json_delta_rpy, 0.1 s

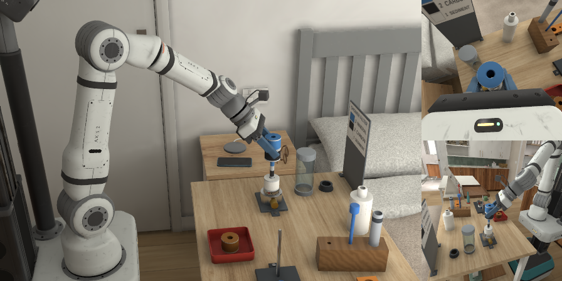R 577 130 958, 63 -23 -74, -35 -94 -1, 42. Camera 211 -1063 1612, 14 88 -45, 99 -17 -3

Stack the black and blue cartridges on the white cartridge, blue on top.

{"arm": {"position": {"x": 0.0, "y": 0.0, "z": -6.5}, "grip": 0.33}}
